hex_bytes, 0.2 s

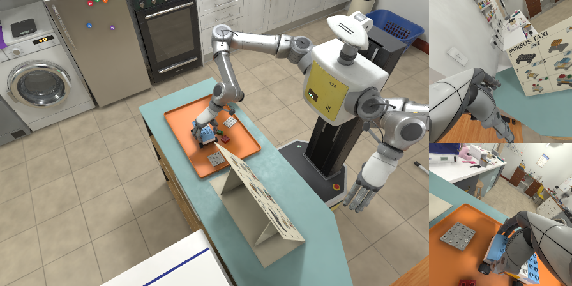R -82 1019 824, 4 100 -6, -91 1 -41, 61, tips 12 11 134, 26 88 136, 7 89 135, -11 46 61. L 409 799 411, 0 100 0, 60 0 80, 104, tips 9 10 133, 25 -112 135, 6 -113 135, -11 -113 131. Base. Camera 1089, -4 79 61, 100 5 0

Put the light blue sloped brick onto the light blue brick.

7FB8017F78008008006967FC7F37F480280F801800800800800800800800800800800800800000800800800800800800800800800800800800800800800
